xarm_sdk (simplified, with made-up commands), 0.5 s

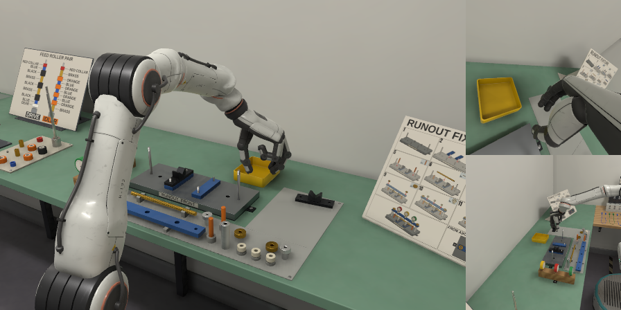R 735 7 81, 0 2 -100, 63 -78 -1, 47, tips 22 32 176, 33 101 178, 9 100 178, -14 57 94, -30 55 84. Base. Camera -307 -487 651, 79 45 -42, 49 -87 0
arm.set_servo_cartesian([735.1, 7.1, 80.8, -179.2, -0.6, 39.1])
arm.set_gripper_position(295)
arm.move_thumb(21.7, 32.1, 176.3)
arm.move_index(33.2, 100.8, 178.3)
arm.move_middle(9.2, 100.4, 177.8)
arm.move_ring(-13.6, 56.9, 93.6)
arm.move_little(-30.0, 55.2, 84.3)
base.move(0.0, 0.0, 0.0)

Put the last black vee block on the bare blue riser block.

arm.set_servo_cartesian([766.4, -95.9, 78.7, -180.0, -0.2, 18.0])
arm.move_thumb(21.3, 31.6, 176.6)
arm.move_middle(9.2, 99.9, 177.7)
arm.move_ring(-13.7, 57.0, 92.9)
arm.move_little(-30.3, 55.4, 84.1)
base.move(0.0, -0.1, 0.0)
